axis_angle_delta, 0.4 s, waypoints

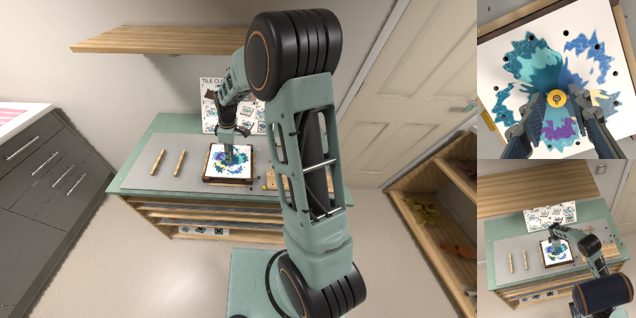R 487 211 936, 0 -1 -100, -99 12 0, 34. Base. Camera -3 140 1491, 65 4 -76, 6 -100 0

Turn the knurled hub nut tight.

position: 0.0 0.1 0.0; rotation: 0.01 0.01 1.00 51.6
base: 0.0 0.0 0.0
